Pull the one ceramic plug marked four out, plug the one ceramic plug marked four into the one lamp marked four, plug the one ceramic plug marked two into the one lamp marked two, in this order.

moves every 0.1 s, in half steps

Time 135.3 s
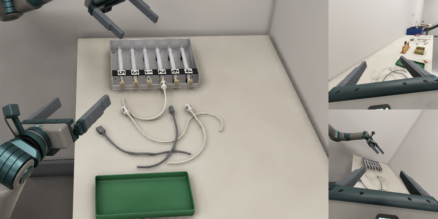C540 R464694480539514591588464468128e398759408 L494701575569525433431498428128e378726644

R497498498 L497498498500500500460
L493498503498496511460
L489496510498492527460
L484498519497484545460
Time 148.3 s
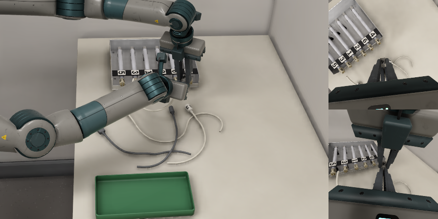C540 R528751574536553577591496460005e432717476 L531751579512598518591497460018e442692594

hold
hold
hold
L497496498500500500513
hold
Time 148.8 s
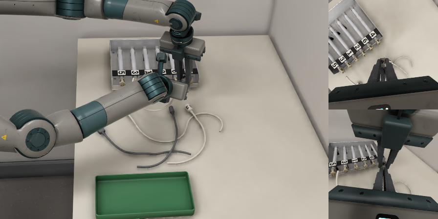C540 R528751574536553577591496460005e432717476 L531751579512598518591497460020e442692594

hold
hold
hold
hold
L498498496495500492500
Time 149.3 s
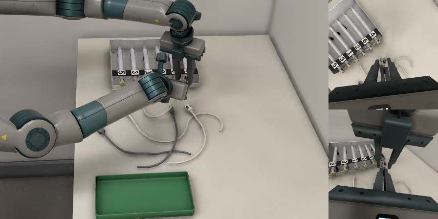C540 R528752574536553577591496460005e432717476 L531751579512598518591497460031e442692594

L499498497489502484500
L499500497483502474500
L501498498477502468500
L500498496475502464500
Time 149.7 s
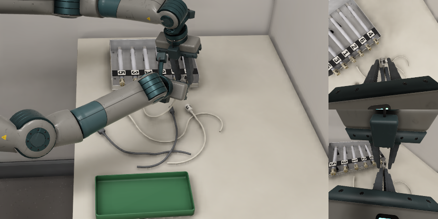C540 R528751574536553577591496460005e432717476 L531752579523597511590483460031e437696603

R495496497 L502496497473502463500
L501496494473504463500
L501496494473504463500
L500496496476504467500
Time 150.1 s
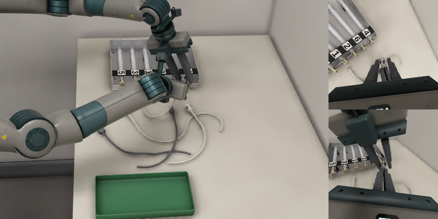C540 R528751574536553577591496460005e432717475 L532752579542591497584460462031e427703616

L500496496480502472500
L499496497486502480500
hold
hold
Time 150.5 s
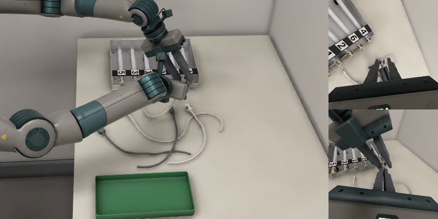C540 R528751574536553577591496460005e432717475 L532751578552584489578447465031e420708622

L498496496498500499500
hold
hold
L497502501
L497506505
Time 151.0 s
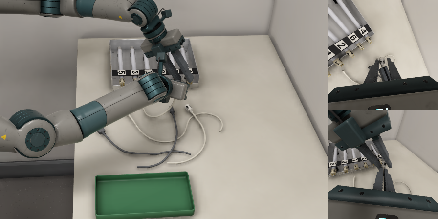C540 R528752574536553577591496460005e432717475 L532751578553584488577446466031e420708623

hold
hold
hold
hold
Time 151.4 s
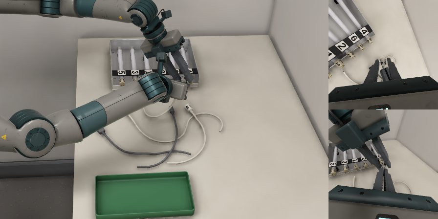C540 R528751574536553577591496460005e432717475 L532753579553584488577446466031e420709623

L497498498500500500469
hold
hold
hold
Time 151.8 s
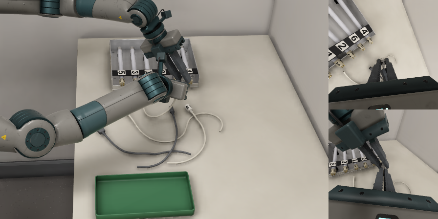C540 R528751574536553577591496460005e432717475 L532753579553584488577446466018e419709623

hold
hold
R495498497500500500512
hold
hold
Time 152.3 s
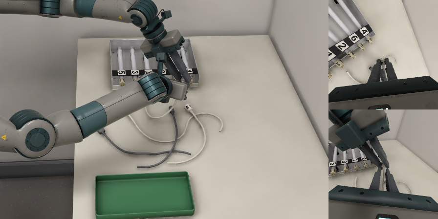C540 R528752574536553577591496460017e432717475 L532753579553584488577446466018e419709623

hold
R493494496 L495496497502500504500
R485494493 L489498496503500511500
R477496491502502501500 L481498493504502521500
R472496488 L473496491504502528500
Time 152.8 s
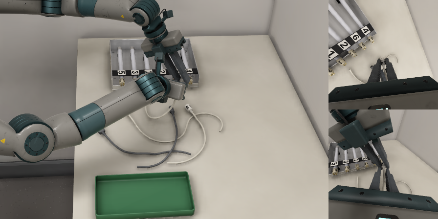C540 R526751573536553577591497459017e431719474 L530753579547587489580452465018e421707622

R469496486 L468496490505502534500
R464496486501502503500 L464496490507502539500
R459498487501504503500e492534467 L461498488509504543500
R458498489e492532463 L458496489510504546500
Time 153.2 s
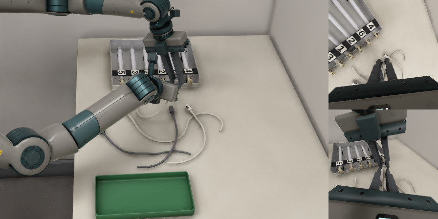C540 R521751571537553576590498457017e429726469 L525753577528596491588471462018e427703616

R458498489502504501500 L456496488510506546500
R457500490 L454496487512506547500
R459502491502504501500 L454494487513506545500
R461500491 L456494488513506545500
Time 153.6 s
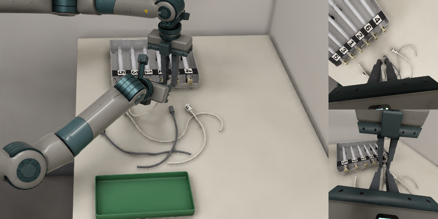C540 R515752570539553576590498455017e427732464 L518753576503600497591496458018e435697606

R463502492501504503500 L458494489512506542500
R466500494 L462494489511506539500
R468502495 L464494490510506534500
R473502495502502501500 L467494492510506530500
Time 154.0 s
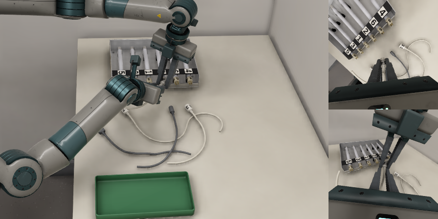C540 R510752569539553575589499454017e424737462 L513753574482598502588518456018e441692594

R480502495 L474494493508504521500
hold
L490496497503502507500
hold
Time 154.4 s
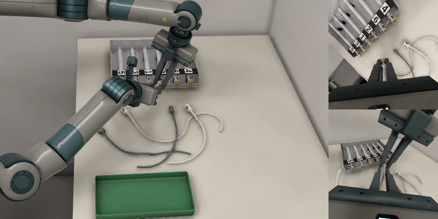C540 R508753569540553575588500453017e423739461 L511752574474597506586525455018e444690587

hold
hold
R497496498 L495496497
hold
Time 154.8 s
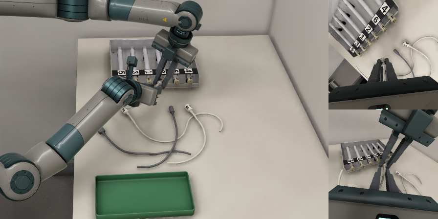C540 R508753569540553575589500454017e423739461 L511752574474596506585526455018e444689586

hold
hold
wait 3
R501496498
R504496500
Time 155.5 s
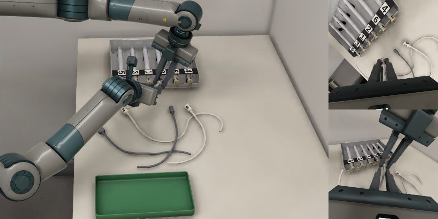C540 R508753569540553575589500454017e423739461 L511752574474596506585526455018e444689587

hold
R502496501
hold
hold
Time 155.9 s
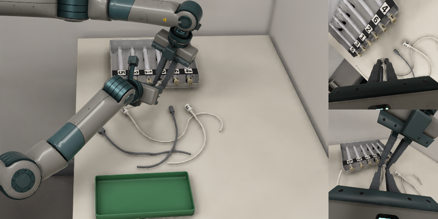C540 R509753570540553575589500454017e423738461 L511752574474596506585526455018e444689587

hold
hold
hold
R498498499
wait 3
R498498499500500500483
hold
hold
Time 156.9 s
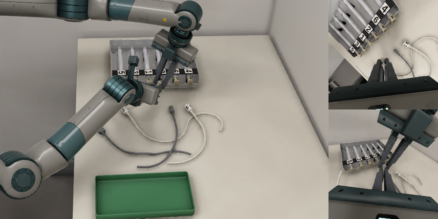C540 R509753570539553575589500454007e423738461 L511752574474596506585526455018e444689587

hold
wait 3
L495496497500500500513
hold
hold
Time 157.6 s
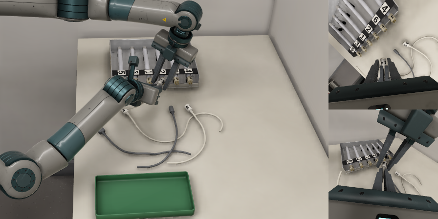C540 R509753570539553575589500454007e423738461 L511752574474596506585526455031e444689587

L497498498
hold
hold
hold
L497498498496500491500
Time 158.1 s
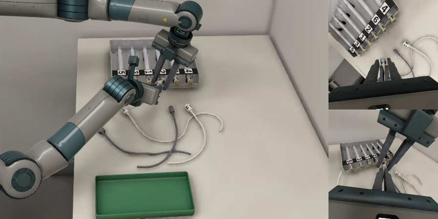C540 R509753570539553575589500454007e423738461 L511752574474596506585526455031e444689586

L498498499492498481500
L498498499488498469500
R497496498 L500498500485498463500
L499498497484498457500
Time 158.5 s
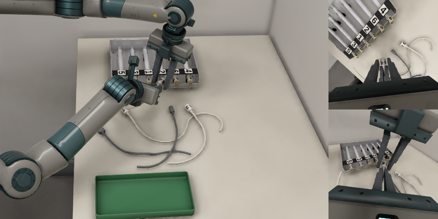C540 R509753570539553575589500454007e423738462 L511753574487599501588512454031e439694599

L499496497482498456500
L500494496482498456500
L499494497482498456500
L500496496482498456500
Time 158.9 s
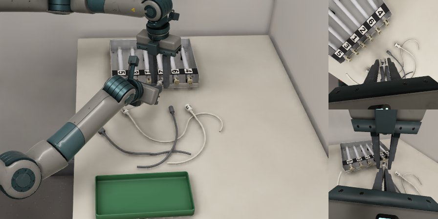C540 R509753570539553575589500454007e423738461 L512753574511599492588487455031e428701615

L499496497482498456500
L500496496480498455500
L501494498481498454500
L502496497483498455500
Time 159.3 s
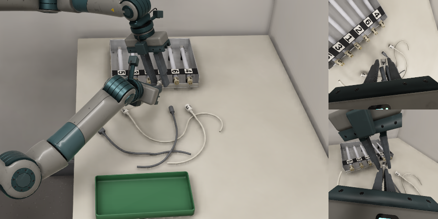C540 R509753570539553575589500454007e423738461 L512753574535592483583461459031e417707627

L502494497483498455500
L502494497482498456500
L499494497482500456500
L501494498483500455500
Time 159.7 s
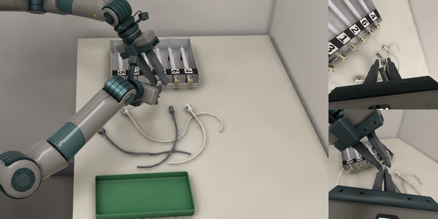C540 R509753570539553575589500454007e423738461 L513752573556579475571439465031e405713635

L499496497483500455500
L499494497485500458500
L498494496486500466500
L498494496491500476500e466518510
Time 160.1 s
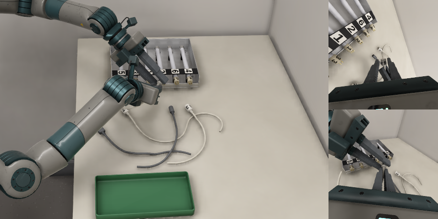C540 R509753570539553575589500454007e423738461 L513752573572562469555422471031e394719640

hold
hold
hold
hold
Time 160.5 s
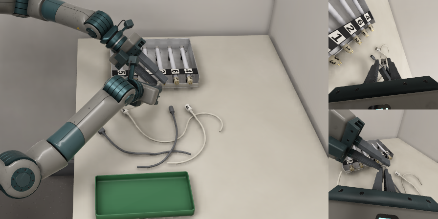C540 R509753570539553575589500454007e423738461 L513752573575557468551418473031e391720641

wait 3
L499498497
hold
hold
L498498499500500500469
hold
hold
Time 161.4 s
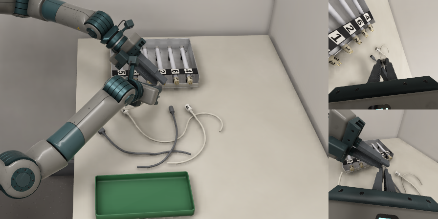C540 R509753570539553575589500454007e423738461 L514752573575557468551418473018e391720641

hold
hold
hold
hold
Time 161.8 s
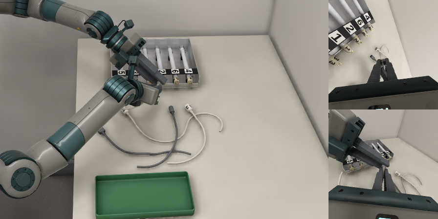C540 R509753570539553575589500454007e423738461 L514752573576557468551418473018e391720641

R499496497500500500510
R499496497500500500507
hold
L499494497
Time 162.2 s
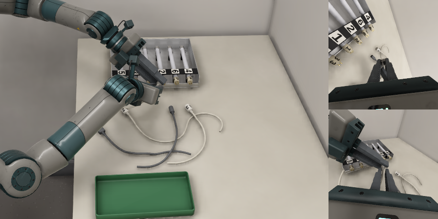C540 R509753570539553575589500454014e423738461 L513752573575557468551418473018e391720641

R495486492
R490464482
R493448461500504500500
R506444436499508502500
